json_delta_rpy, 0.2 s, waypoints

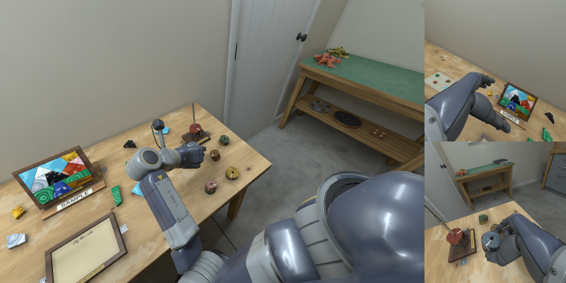R 488 -98 925, 68 -19 -71, -31 -95 -4, 29, tips 15 16 124, 15 75 125, 6 45 63, -10 42 56, -22 42 51. L 361 422 1086, 66 -38 -64, -50 -87 0, 96, tips 15 12 123, 21 -106 124, 4 -106 125, -13 -107 122, -28 -104 102. Base. Head -21 48. Camera 106 -26 1395, 62 -24 -74, -36 -93 0

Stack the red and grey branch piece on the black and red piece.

{"right": {"position": {"x": 9.8, "y": -3.0, "z": 20.9}, "rotation": {"roll": -0.5, "pitch": 0.3, "yaw": 8.9}, "grip": 0.14, "thumb": {"thumb_x": 2.4, "thumb_y": 20.1, "thumb_z": -4.0}, "index": {"index_x": 2.2, "index_y": -20.0, "index_z": -4.9}, "middle": {"middle_x": 0.0, "middle_y": 0.1, "middle_z": 0.0}, "ring": {"ring_x": -0.1, "ring_y": 0.6, "ring_z": -0.5}, "little": {"little_x": 0.5, "little_y": -0.4, "little_z": 0.2}}, "left": {"position": {"x": 0.2, "y": -0.1, "z": 0.0}, "rotation": {"roll": 0.1, "pitch": 0.0, "yaw": 0.0}}, "base": {"forward": -0.1, "left": -0.1, "turn_left": 0.0}}
